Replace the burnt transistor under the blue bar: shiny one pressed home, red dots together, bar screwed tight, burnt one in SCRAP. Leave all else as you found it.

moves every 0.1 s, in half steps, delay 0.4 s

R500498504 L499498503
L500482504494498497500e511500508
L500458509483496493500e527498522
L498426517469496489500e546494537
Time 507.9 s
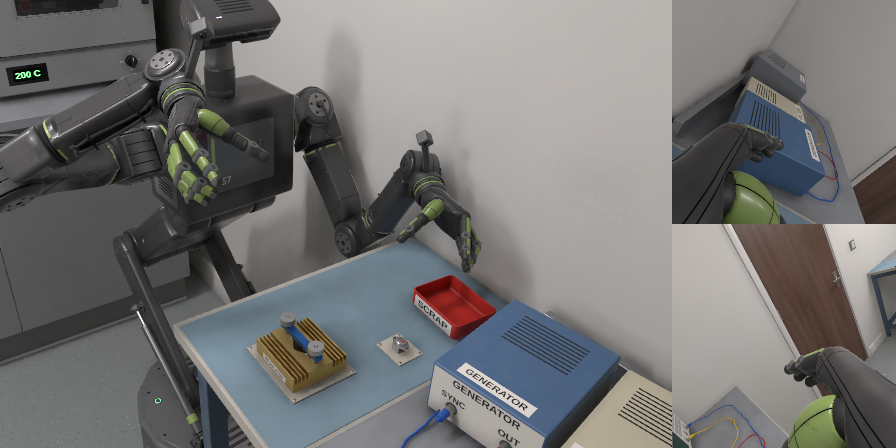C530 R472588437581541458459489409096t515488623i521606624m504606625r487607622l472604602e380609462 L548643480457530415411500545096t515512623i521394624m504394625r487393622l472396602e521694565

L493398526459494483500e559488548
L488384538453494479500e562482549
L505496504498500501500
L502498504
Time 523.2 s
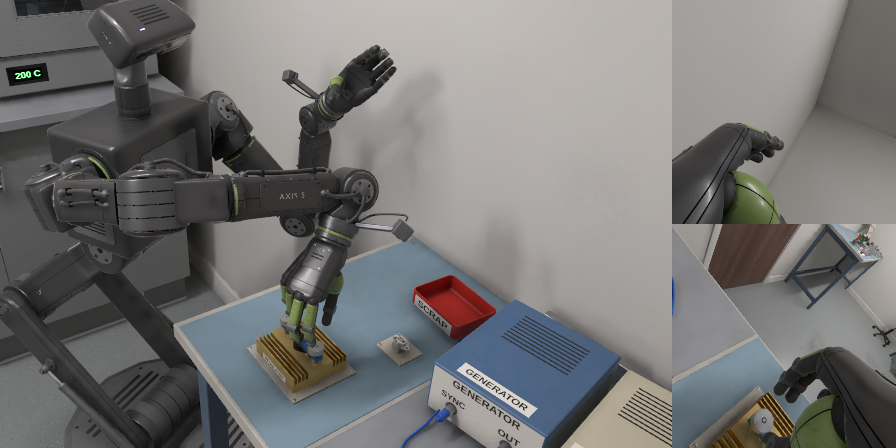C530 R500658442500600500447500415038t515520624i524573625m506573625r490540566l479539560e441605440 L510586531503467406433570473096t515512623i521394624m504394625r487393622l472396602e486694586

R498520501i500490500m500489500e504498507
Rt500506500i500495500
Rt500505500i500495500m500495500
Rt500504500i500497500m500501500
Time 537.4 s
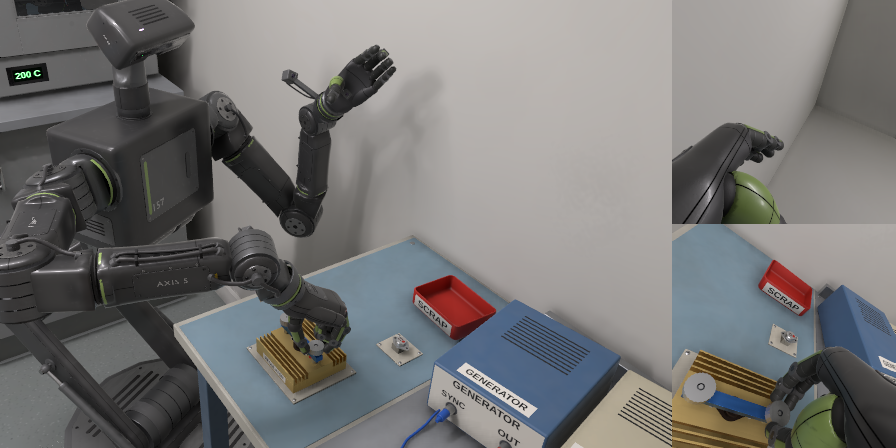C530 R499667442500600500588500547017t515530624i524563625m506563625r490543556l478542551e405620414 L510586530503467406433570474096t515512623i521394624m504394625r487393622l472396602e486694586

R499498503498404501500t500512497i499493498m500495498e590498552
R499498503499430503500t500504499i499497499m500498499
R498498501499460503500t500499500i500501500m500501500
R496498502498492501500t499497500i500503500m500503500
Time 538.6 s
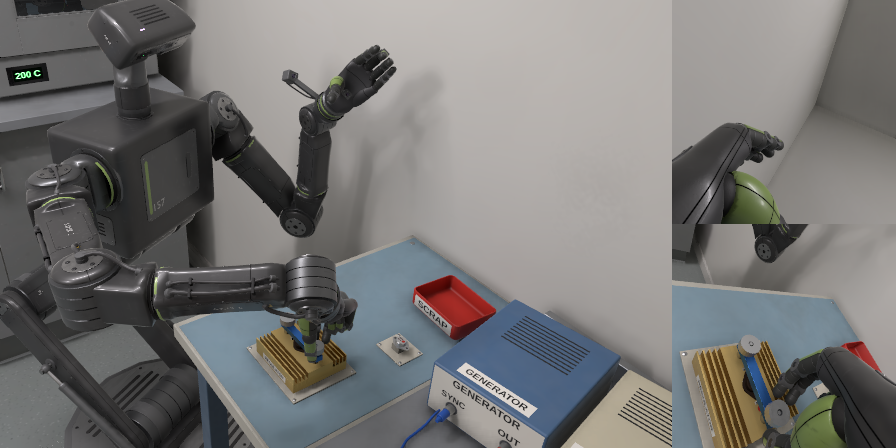C530 R500667442500600499533501594032t515523624i524570625m506571625r490541559l478541554e423627420 L510586530503467406433570474096t515512623i521394624m504394625r487393622l472396602e486694586

R500498504502584499500
R499498503501582497500r500500502
R497496504500584500500r500499501
R499496503500586500500e523482510
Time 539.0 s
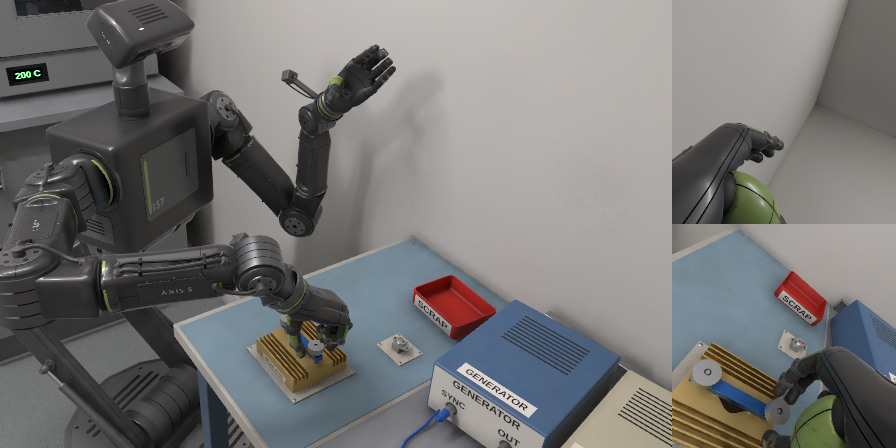C530 R499667442499600499592501540033t515522624i524571625m506571625r490541564l478540558e405621414 L510586530503467406433570474096t515512623i521394624m504394625r487393622l472396602e486694586

R501496502500590500500e540492513
R499498503500600500500
R499498503500608500500
R499498503500612500500e588470549
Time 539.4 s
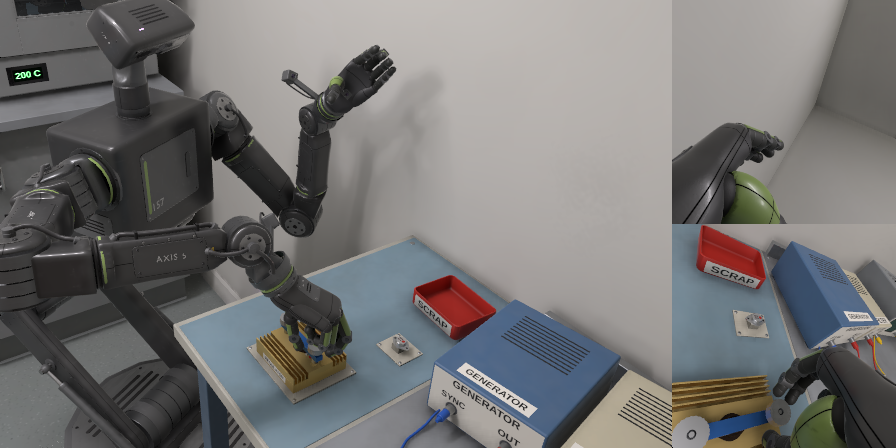C530 R499667442499600500599500487033t515522624i524571625m506571625r490540566l478540559e404616415 L510586530503467406433570474096t515512623i521394624m504394625r487393622l472396602e486694586

R501498502500612500500t500504500i500495500m500496500e590470557
R499496503498608501500
R497498504499594503500i500495500e571486553
R496500502501566502500t500503500i500495500m500496500
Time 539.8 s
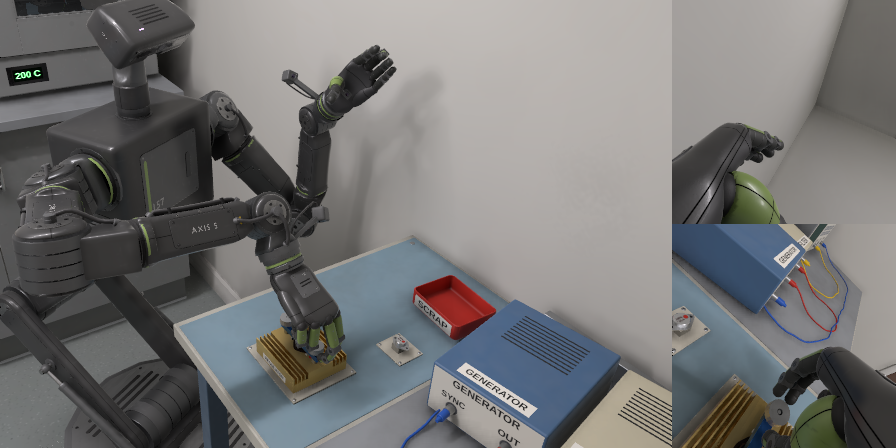C530 R499667442500600501556500417033t515522624i524571625m506571625r490540566l478540559e420612421 L510586530503467406433570474096t515512623i521394624m504394625r487393622l472396602e486694586

R498496501500536500500t500503500m500496500
R498498501500504500500
R498498501500476500500t500503501i499500500
R498498501500442500500t500504499i499496499e461494473
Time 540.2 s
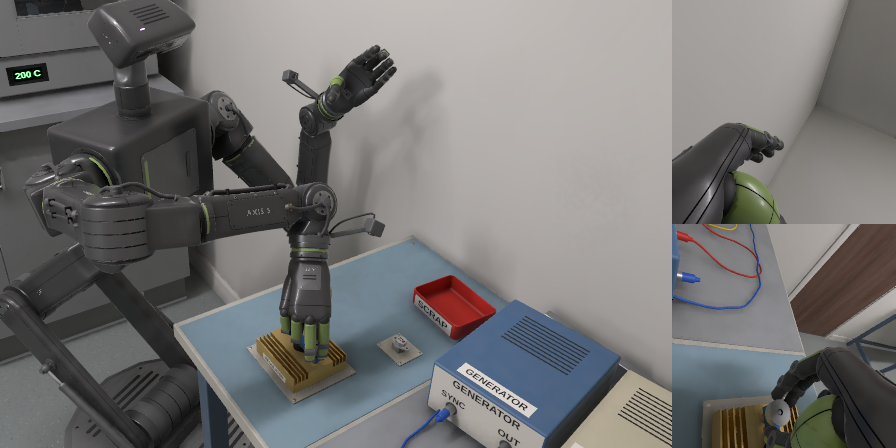C530 R499667443500600500497500400025t515526624i524566625m506567625r490540566l478540559e432609430 L510586531503467406433570473096t515512623i521394624m504394625r487393622l472396602e486694586

R498498501500416500500t501515496i498491498m500494498r500501498l501500498
R497498499500400500500t501517494i499489497m500492497r500500497
R497498499500392500500t501515495l501500497e414514448
R498498501500386500500t500516495r500500497
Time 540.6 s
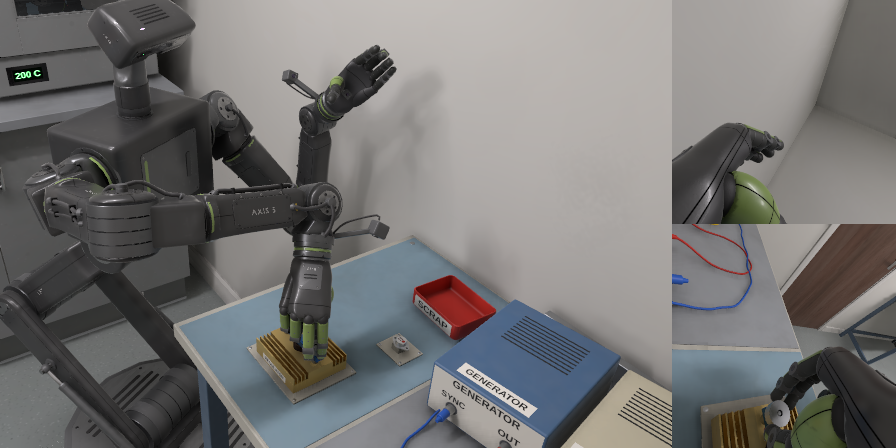C530 R499667443500600500501500400021t515528625i524564626m506564625r490540566l478540559e433609431 L510586531503467406433570474096t515512623i521394624m504394625r487393622l472396602e486694586

R498498501500388500500r500500497l500500498
R498498501502398499500t501517494i498490496l500500498e435528471
R498498501502408499500t501516495i498491497r500500497l500500498
R498498501500414500500t501514495i498492497l500501498
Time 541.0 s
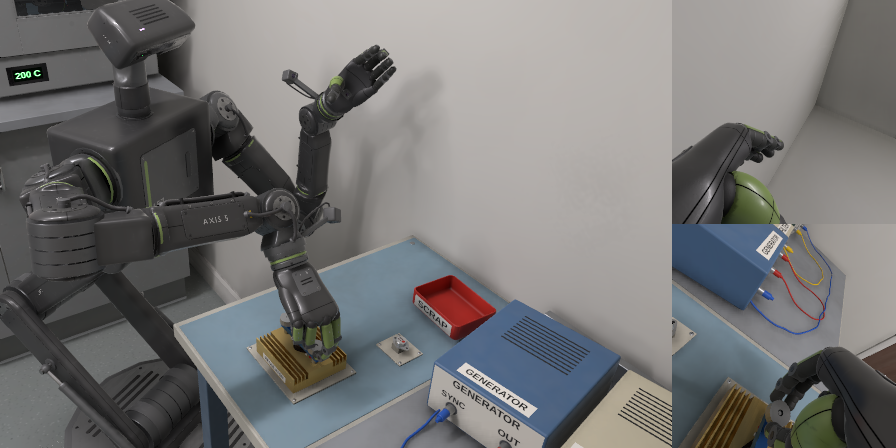C530 R499667443500600500569500428018t516530624i524563626m506563625r490540563l479540557e418610422 L510586530503467406433570474096t515512623i521394624m504394625r487393622l472396602e486694586

R498498501500418500500
R498498501500418500500r500501498l500501498
R500498500500414500500t501516495i498491497l500501498e524542499
R498498501500410500500t501518494i498489497m500492497
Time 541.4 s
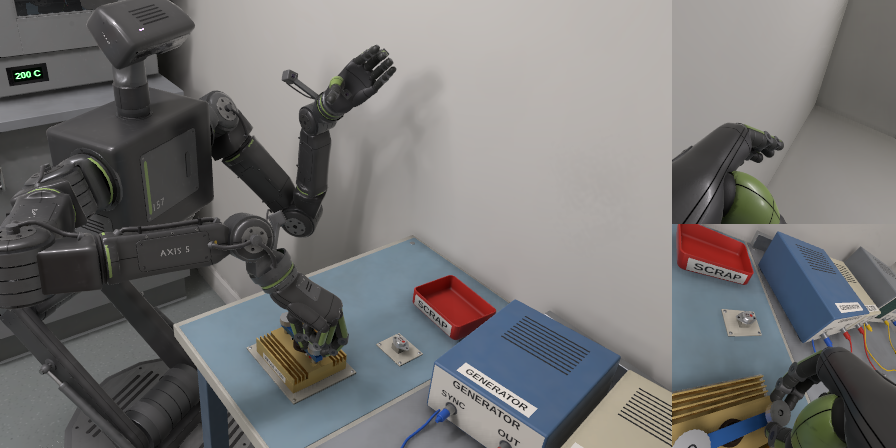C530 R499667442500600500600500492017t516530624i524563625m506563625r491540560l479540554e405615415 L510586530503467406433570474096t515512623i521394624m504394625r487393622l472396602e486694586

R498498501500404500500t500519494r499501499l500501499
R498498501500394500500r499501499
R498498501500390500500t500516495i498490497
R498498501500396500500r500501499e597500549
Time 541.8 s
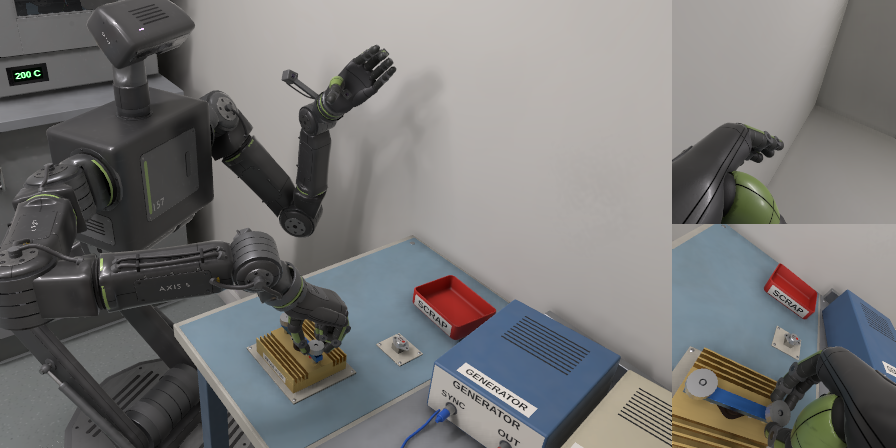C530 R499667442500600500581500559017t516530623i524563625m506563625r491541557l478541552e407625414 L510586530503467406433570474096t515512623i521394624m504394625r487393622l472396602e486694586

R498496501500412500500t500510497i499494498m500495498
R498496501497440499500t500502500i500499500m500499500r500500501
R498498501497466499500t500499500i500502500m500502500r500499501
R498498501498486501500t500497500i500504500m500504500
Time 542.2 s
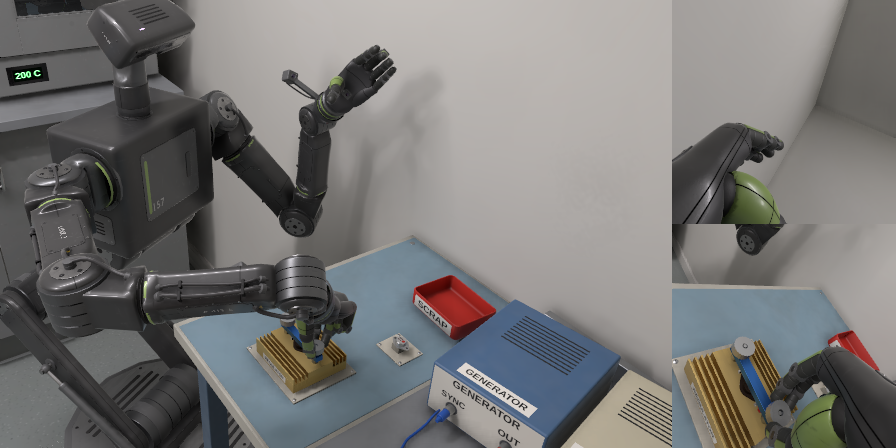C530 R500667442500600501517499598017t515530624i524563625m506563625r490542557l478542551e425628421 L510586530503467406433570474096t515512623i521394624m504394625r487393622l472396602e486694586

Rt500495500i500508500m500507500r500499501l500499501
R498498501t499494500m500507500r500500502l500500503
Rt499496500i500504500m500504500r500499506l500499504
Rl501497504
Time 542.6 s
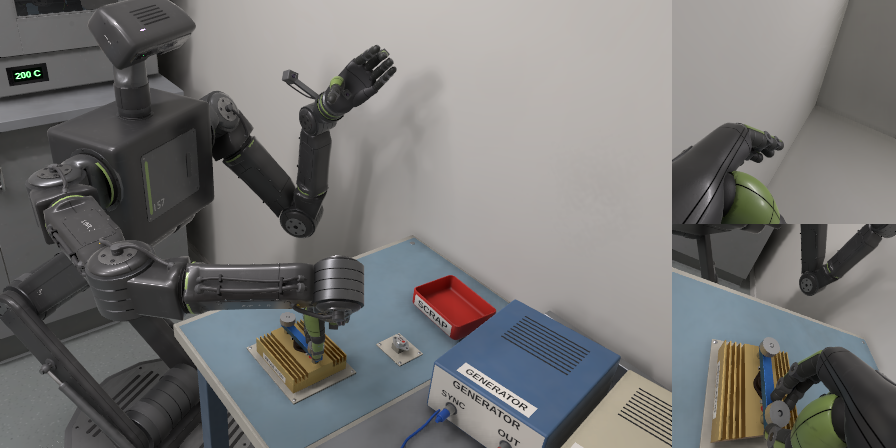C530 R500667442500600500487500599022t516528624i524565626m506565625r490541557l478542551e434627427 L510586531503467406433570473096t515512623i521394624m504394625r487393622l472396602e486694586

Rl501498505
Rr500500502
R499498498r500500502
Rr500500502l500500502
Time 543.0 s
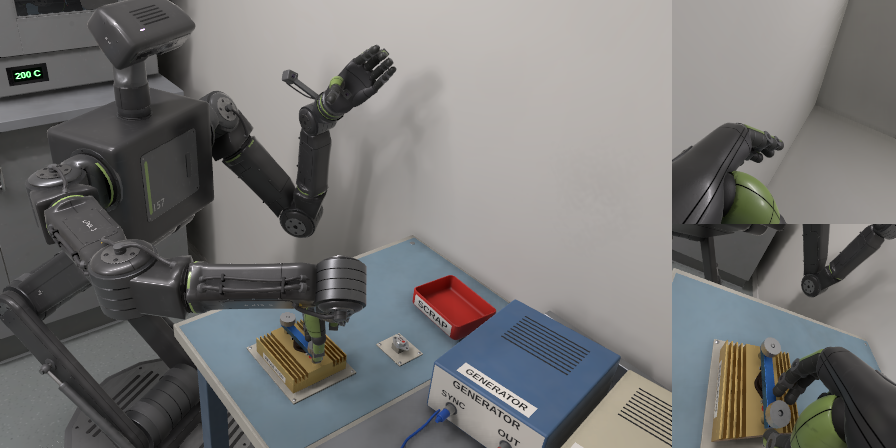C530 R500667442500600500487500599033t515523624i524571626m506571625r490540562l478540555e434627427 L510586530503467406433570474096t515512623i521394624m504394625r487393622l472396602e486694586

Rr500500502
hold
hold
R497498504500508500500
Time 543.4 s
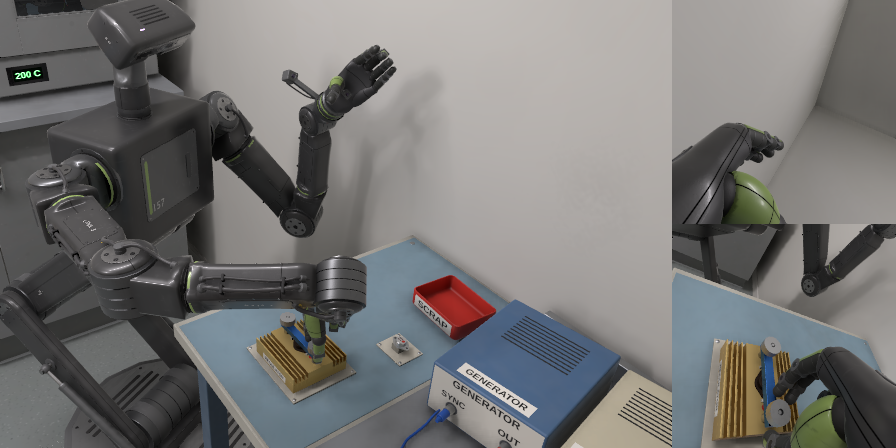C530 R500667442500600500487500599033t515523624i524571626m506571625r490540565l479539559e434627427 L510586530503467406433570474096t515512623i521394624m504394625r487393622l472396602e486694586

R497496504499522498500
R498496501499550498500
R497498499500576500500e425500456
R496498500502596499500
R498496501501608497500e404486458
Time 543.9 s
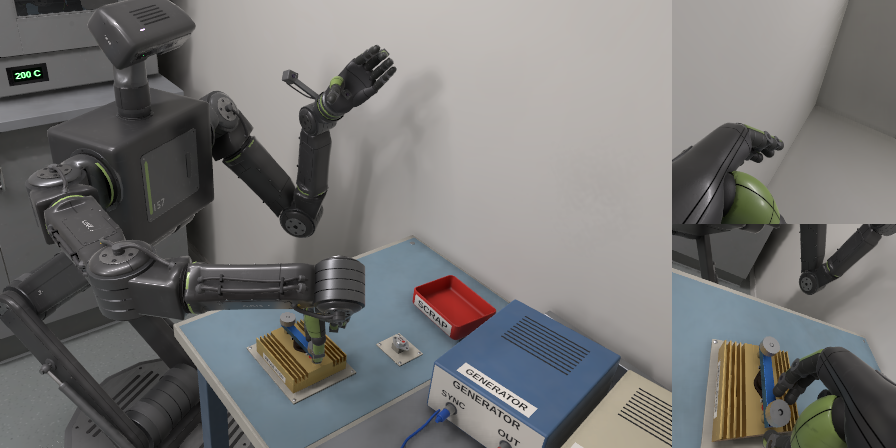C530 R500667442500600499494501600033t515523624i524571626m506571625r490540566l479539560e432628425 L510586531503467406433570474096t515512623i521394624m504394625r487393622l472396602e486694586

R499498503501604497500
R497496504502596499500e437468483
R499496503502592499500
R499496503499588498500
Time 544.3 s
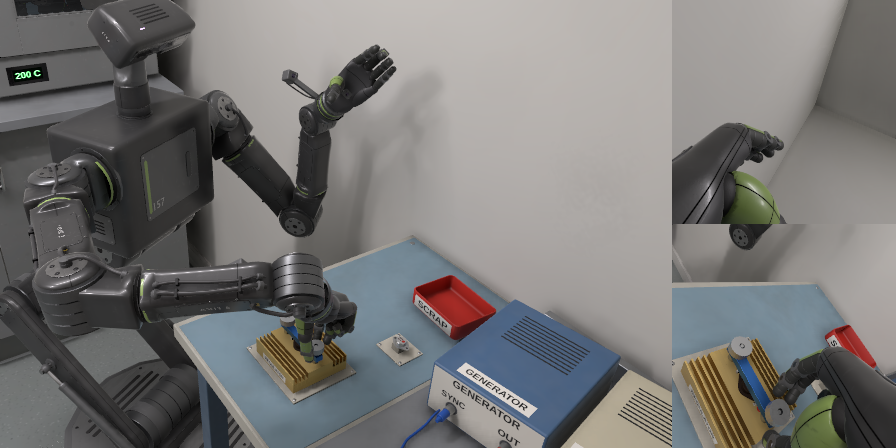C530 R500667442500600499557501582033t515523624i524571626m506571625r490540566l479539560e414627416 L510586530503467406433570474096t515512623i521394624m504394625r487393622l472396602e486694586

R499498503500586500500
R500496504502586499500e502464508
R500498504502586499500e519458515
R499498503500588500500
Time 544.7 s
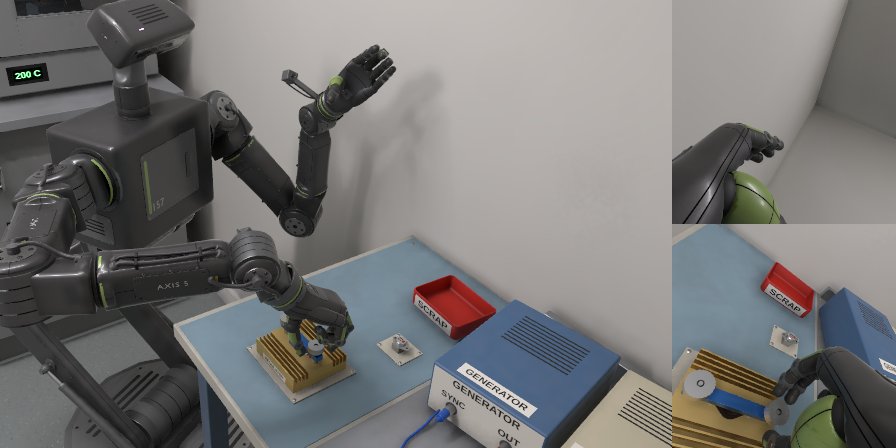C530 R499667442500600499596501528033t515523624i524571626m506571625r490540566l479539560e404620414 L510586530503467406433570474096t515512623i521394624m504394625r487393622l472396602e486694586

R499496503500598500500
R501496502500608500500e574464538
R501498502500614500500
R499498503498614501500t500504501i500494500m500496501e593476558
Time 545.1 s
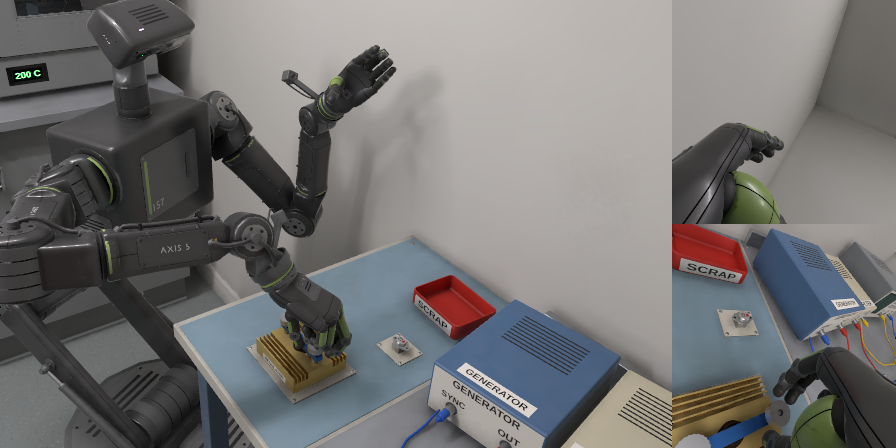C530 R499667442500600500596500473033t515523624i524571626m506571625r490540566l479539560e405614415 L510586530503467406433570474096t515512623i521394624m504394625r487393622l472396602e486694586

R497498504499608503500
R496498502501594502500t500504500i500494500m500495500
R496500502500568500500t500506500i500496500m500494500e549500538
R498498501500540500500t500505499i500497499m500497499e529488530
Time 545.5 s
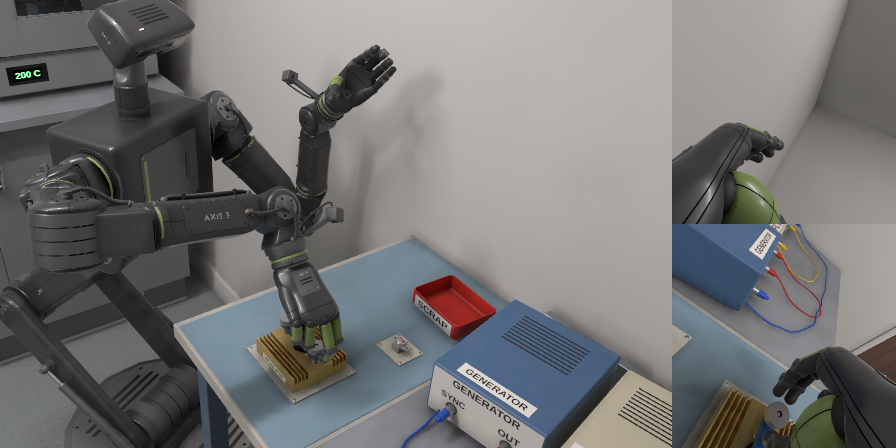C530 R500667442501600500539500408032t515523624i524570626m506570625r490540566l479539560e424606426 L510586530503467406433570473096t515512623i521394624m504394625r487393622l472396602e486694586

R498498501501508502500t501513497i499494498m500495498r500500498l500500498e508480516
R496498502500480500500t503520493i498490497m499492496r500500497l501500497e487484498
R496498502500446500500t503520493i498490497m499491496
R497496499500418500500t502520493i498488496m499490496r500500497l501501497
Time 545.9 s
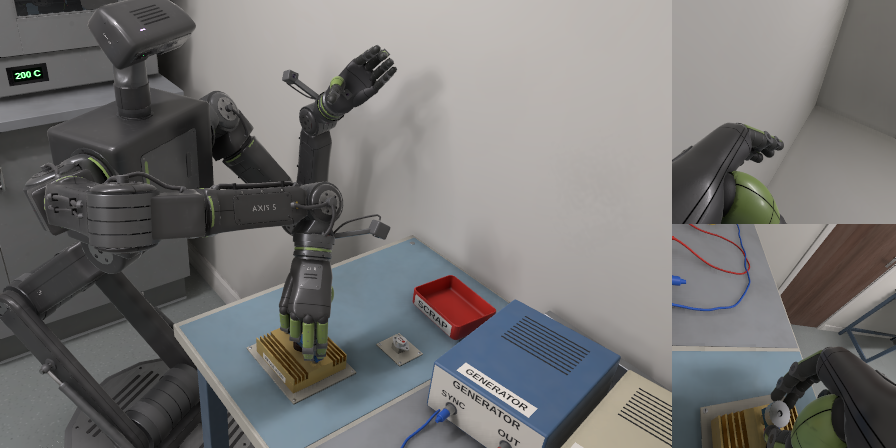C530 R500667442500600500489500401021t514528625i524564626m506564626r490540566l479539560e434605434 L510586531503467406433570473096t515512623i521394624m504394625r487393622l472396602e486694586

R499496498500400500500i498487496r500500497
R499496498500390500500t501521493l500500498
R498496501500388500500r500500497l500500498
R498498501502390499500t500520493l500500498
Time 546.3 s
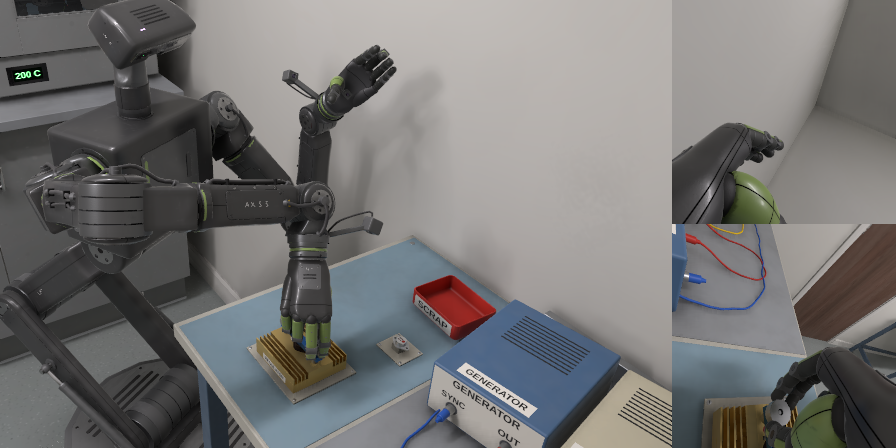C530 R499667443500600500515500401017t516531624i524564625m506563624r490540563l479539557e431603432 L510586531503467406433570473096t515512623i521394624m504394625r487393622l472396602e486694586

R500496500502398499500t500518494i499489497m501493498r500501497l500501498e432534465
R500496500501408497500t499517495i499490497m501494498l500501498
R500498500499416498500t499515495i499491497l500501498
R500498500500418500500t499513496i498493498m500495498r499501498
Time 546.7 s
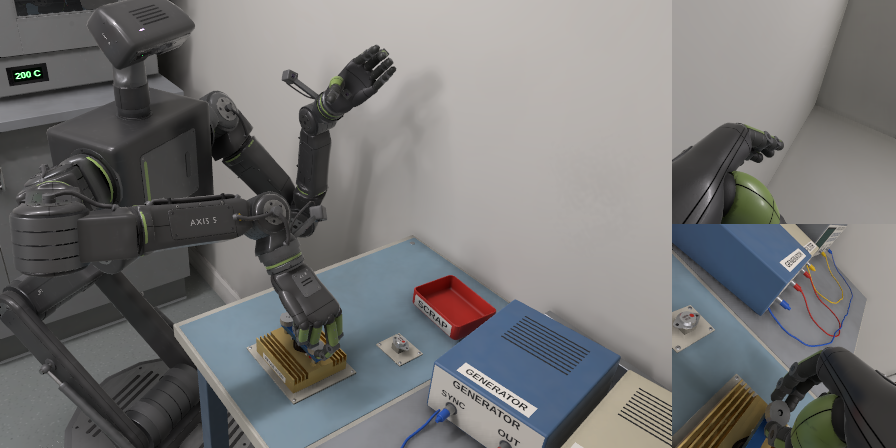C530 R499667443499600499581500442017t516531624i524563625m505563624r490540560l479540554e414608421 L510586530503467406433570474096t515512623i521394624m504394625r487393622l472396602e486694586

R500498500500418500500t499511497i498494498m500496498l500501499
R500498500500416500500t499510497r500501499e515552494
R500498500500412500500i499494498m500497499r500502499
R500498500500404500500t499511497
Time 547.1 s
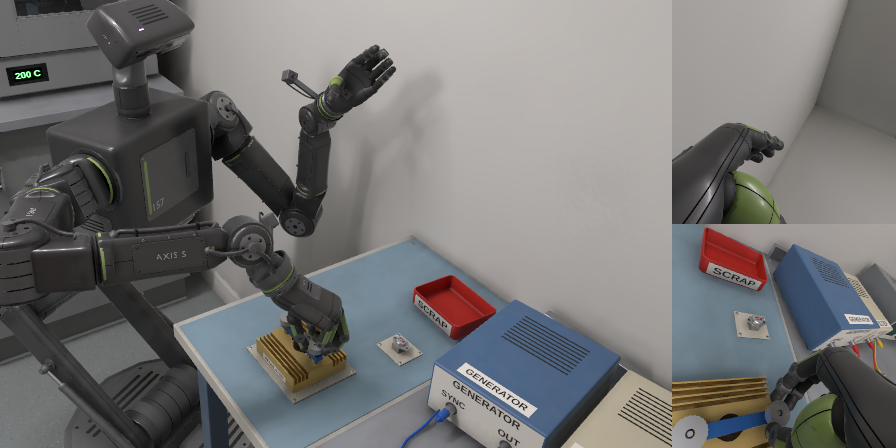C530 R499667442499600499599501512018t515530624i524563625m506563625r490541557l478541552e403616414 L510586530503467406433570474096t515512623i521394624m504394625r487393622l472396602e486694586

R498498501500396500500t500514496i499492498m500495498
R498498501500392500500t500515495i499491497m500494497
R499498503498394501500t500515495i499490497
R499498503499406503500t499510497i499493498m500495498
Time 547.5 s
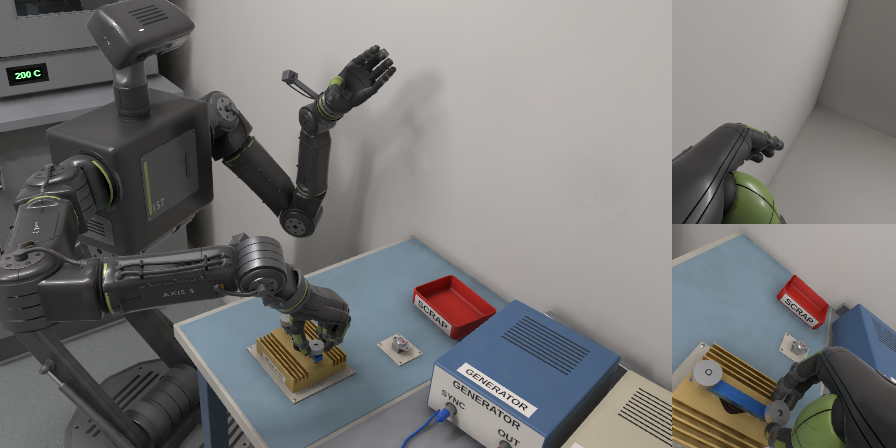C530 R500667442500600500571500570018t515530624i524564625m506563625r490543556l478542551e410625415 L510586530503467406433570474096t515512623i521394624m504394625r487393622l472396602e486694586

R499496503499432503500t500503500i499498500m500499500
R497496504498464501500t500498500i499502500m500501500
R496498502498494501500t500497500i499504500m500504500e507492505
R496498502498524501500t499495500i500506500m500506500e481494485
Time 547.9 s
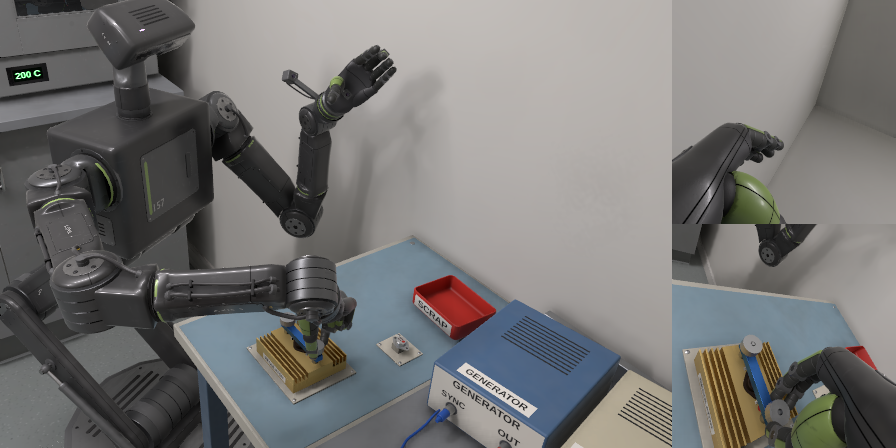C530 R500667442501600500512500599018t515531624i525563625m507564625r490543556l478542551e424628420 L510586530503467406433570474096t515512623i521394624m504394625r487393622l472396602e486694586

R497498499498558501500t499494500i500506500m500506501r500499502l500500503
R497498499500582500500t499496500r500498506l501498505
R496498500500600500500i500501500r500498505l500499503e411496454
R496498502500608500500r500497504l501498505
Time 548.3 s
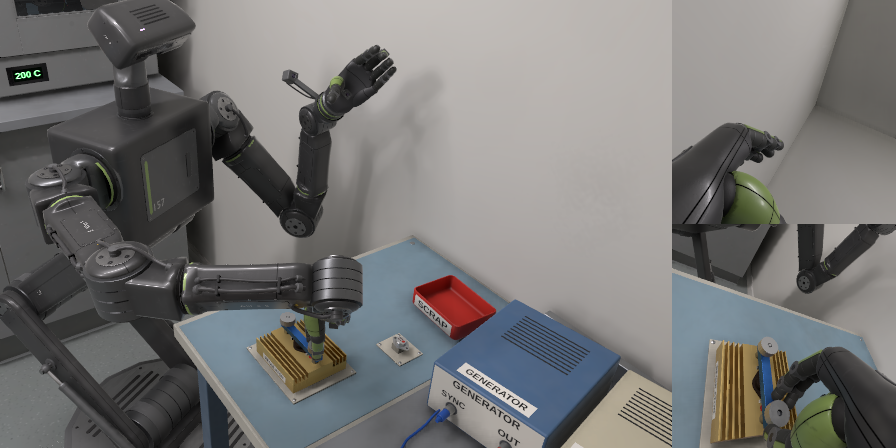C530 R500667442500600500497500600025t516527624i524567625m507567625r490543556l478542551e431627425 L510586531503467406433570473096t515512623i521394624m504394625r487393622l472396602e486694586

R499496503501604497500r500498504e421472473
R499496503501594497500
R499496503502590499500l500500502
R500498504502586499500r500501501e475466499
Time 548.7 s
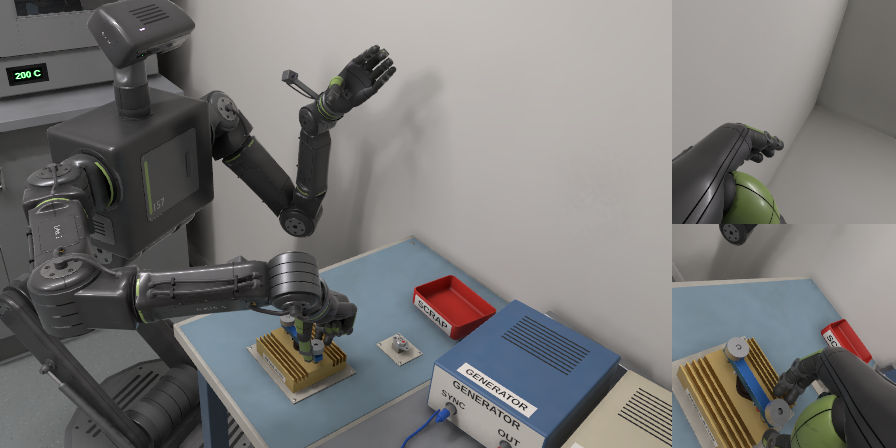C530 R499667442499600499562501578033t515523624i524571626m507571626r490540561l478540555e413627416 L510586530503467406433570474096t515512623i521394624m504394625r487393622l472396602e486694586

R499498503500584500500r500501501l500500501
R497496504500586500500r500501501
R500496504500588500500r500501501e523462515
R501496502499592498500r500500501
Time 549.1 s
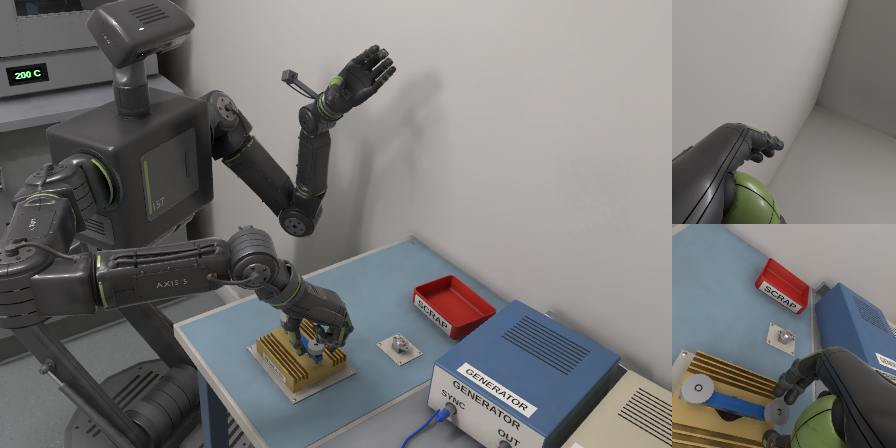C530 R499667442500600500595500530033t515523624i524571626m507571626r490539564l479539559e404622414 L510586530503467406433570474096t515512623i521394624m504394625r487393622l472396602e486694586

R501496502500602500500e561460531
R499498503500610500500
R499498503500614500500e590470552
R499498503500612500500t500504500i500494500m500494500
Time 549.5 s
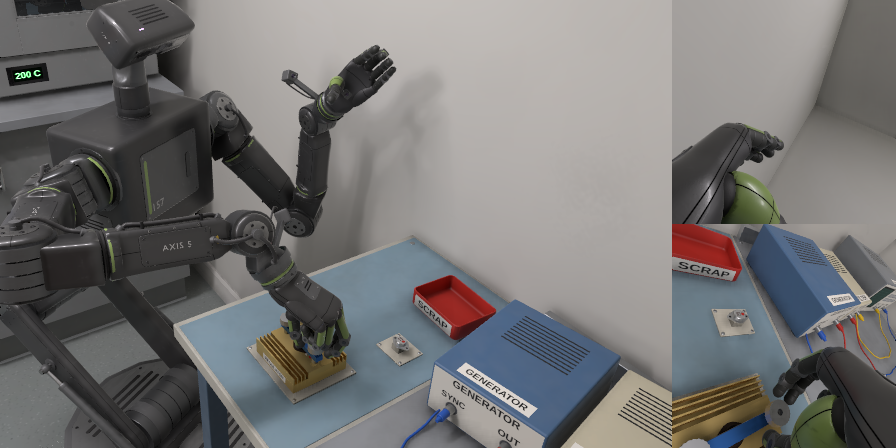C530 R499667442499600500595500468033t515523624i524571626m507571626r490540565l478539560e405614415 L510586530503467406433570474096t515512623i521394624m504394625r487393622l472396602e486694586

R499496503500604500500
R497498504501588502500t500504501i500494500m500494500e568500548
R497500504501560502500t500504500i500496499m500496499
R496500502500534500500t500504500i500498500e524492524
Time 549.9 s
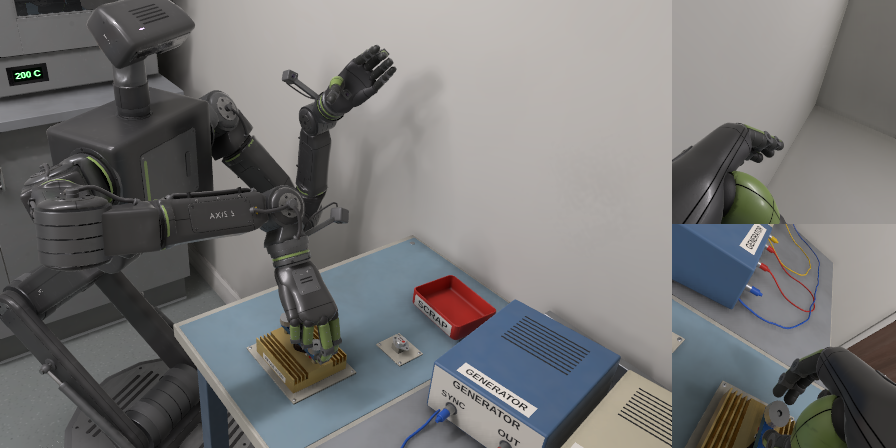C530 R499667442500600500543500410032t515523624i524571626m507571626r490540566l479539560e420607423 L510586530503467406433570473096t515512623i521394624m504394625r487393622l472396602e486694586

R496498502500514500500t500505498i499497499m499496498
Rt501513496i499493498m499493497r500500498l500500498
R498498501t502517494i498490497m499490496r500500497l501500497
Rt502519494i498489496m500490496
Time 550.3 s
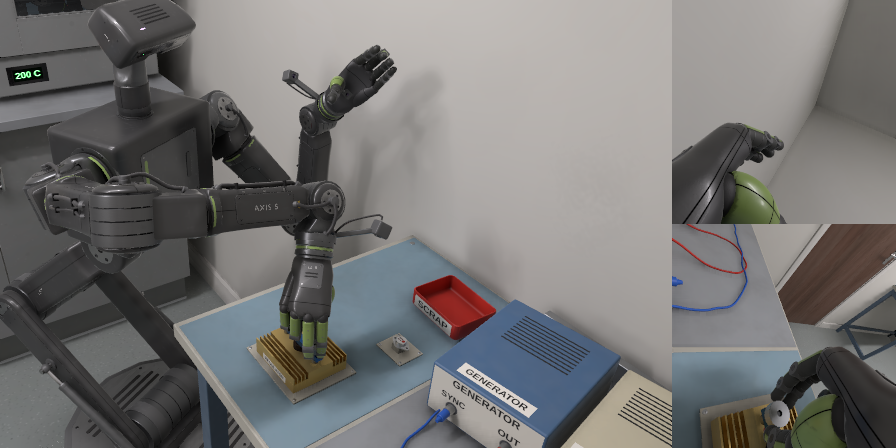C530 R500667443500600500487500401021t515528625i524564625m507565625r490540566l479539560e435606434 L510586530503467406433570474096t515512623i521394624m504394625r487393622l472396602e486694586

R498498501500496500500t502516495i498490497m500491497r500500497l501501497
R498498501500486500500r500500497
R498496501500466500500m499492497l500500498
R498498501500436500500r500500497l500500498
R498498501500412500500t501515495i499491497m500493497l500500498e437498456
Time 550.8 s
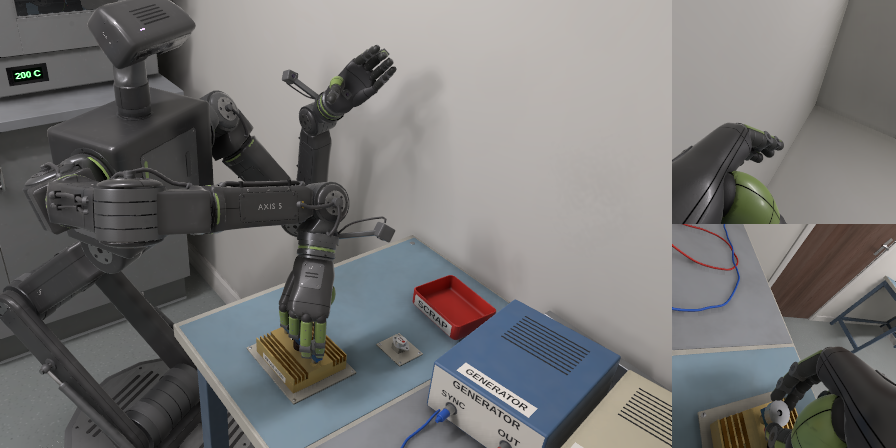C530 R499667443500600500486500401018t515530624i524563625m506563625r490540563l479539557e435605434 L510586531503467406433570473096t515512623i521394624m504394625r487393622l472396602e486694586

R498498501502398499500t500514496r500501497l500501498
R498498501502390499500l500501498
R498498501500388500500l500501498e413528450
R498498501500390500500t500515496r499501499
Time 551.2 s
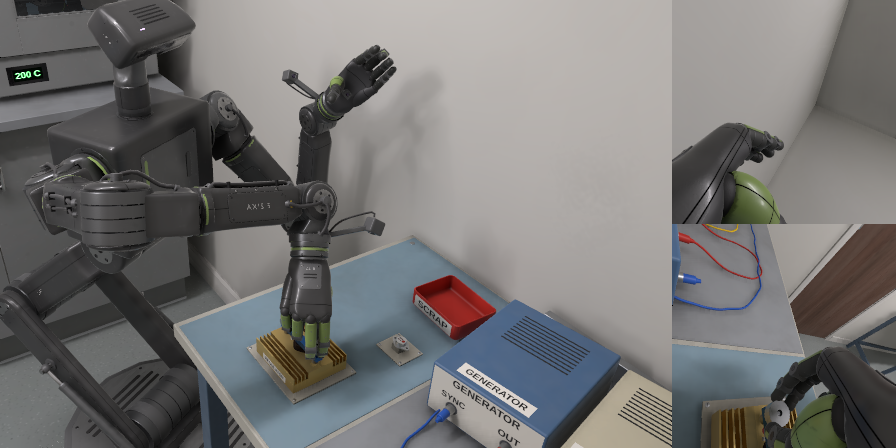C530 R499667443500600500520500402018t516530624i523563625m505562625r490540560l479540554e426605428 L510586531503467406433570474096t515512623i521394624m504394625r487393622l472396602e486694586

R499498503500400500500t500517494i498490497m500493497l500501499
R499498503499410498500t500520494i498489497m499491497
R498498501500414500500t500519494m499492497r500501499e477526487
R498498501500416500500t500516495i498491497m500493497
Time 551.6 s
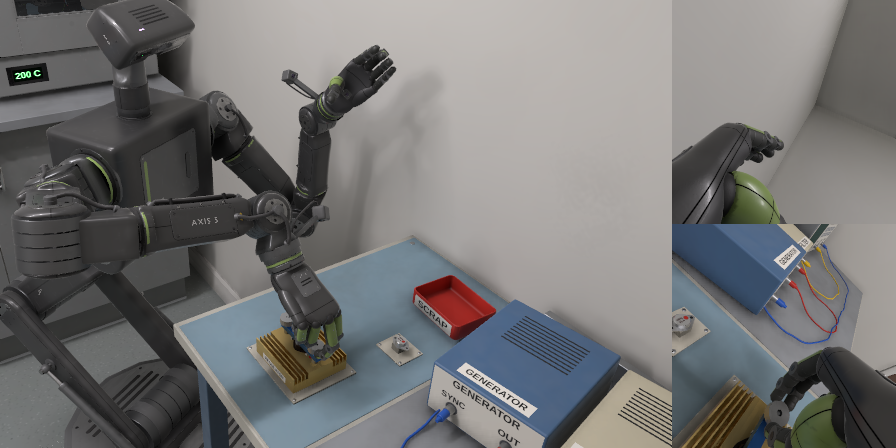C530 R499667442500600500579500439018t516530624i524563625m506562625r491541558l478541552e413609420 L510586530503467406433570474096t515512623i521394624m504394625r487393622l472396602e486694586

R500498500500418500500t499513496i498491497m500494497r500501499e510546493
R500498500500414500500r500501499
R498498501500408500500t499512497i499493498m500495499
R498498501500402500500t499514495i499491497m500494498
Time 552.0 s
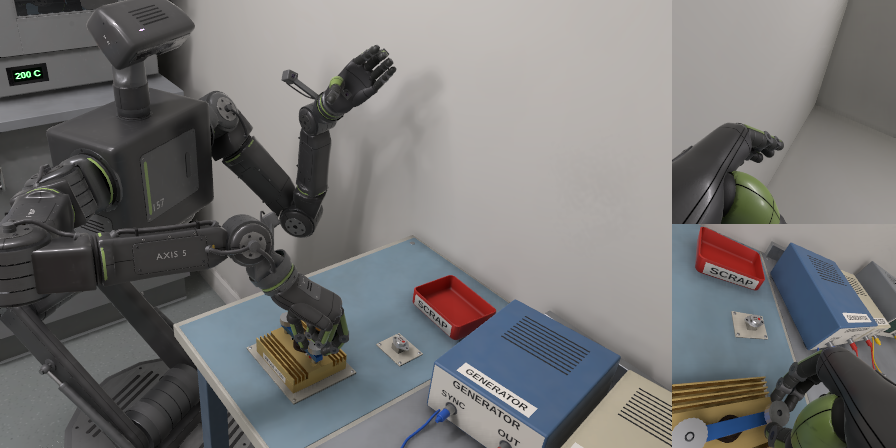C530 R499666442499600500600501503018t516530624i524563625m506563625r490541557l478542551e403615415 L510586530503467406433570474096t515512623i521394624m504394625r487393622l472396602e486694586

R498498501498394501500t499515495m500493498
R498498501498390501500
R498498501500396500500i498490497
R498498501500418500500t500507498i499495499m500496499e579494549
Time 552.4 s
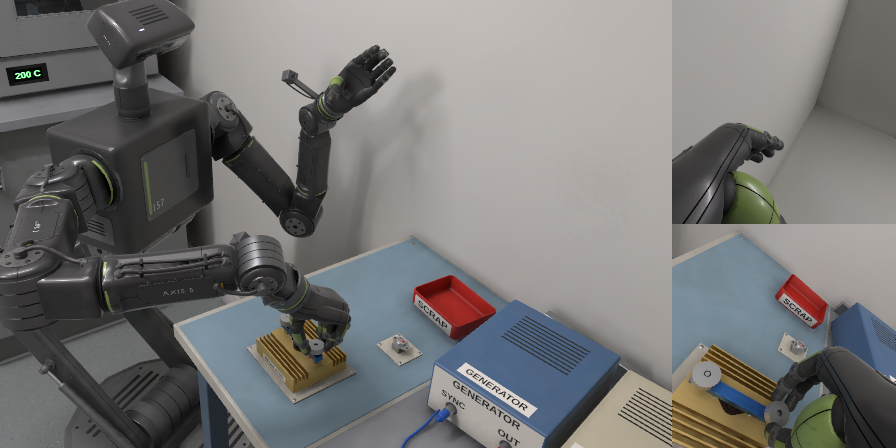C530 R500666442500600500573500569018t515530624i524563625m506563625r490543556l478542551e412625415 L510586530503467406433570474096t515512623i521394624m504394625r487393622l472396602e486694586

R498498501500446500500t501500500i500501500m500499500
Rt500498500i500502500m500503500
R498498501497506499500t500496500i500504500m500505500
R497498499497538499500t499495500i500506500m500508500r500499502l500499501
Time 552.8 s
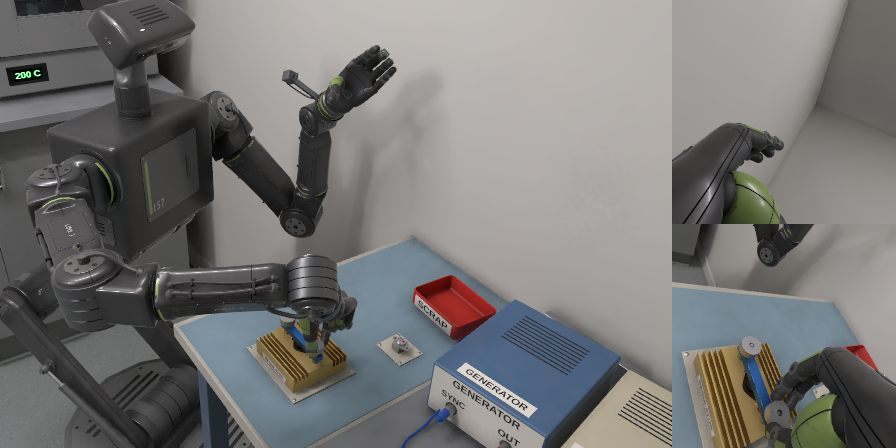C530 R500666442500600500513500599018t515530624i524563625m506563625r490543556l478542551e427628422 L510586530503467406433570474096t515512623i521394624m504394625r487393622l472396602e486694586

R497498499498568501500t499495500r500498506l501498505
R497498499500592500500t500497500r500498506l500499503e414500452
R498498501499606498500r500498504l501498506
R497498504501606497500r500500504e410482466
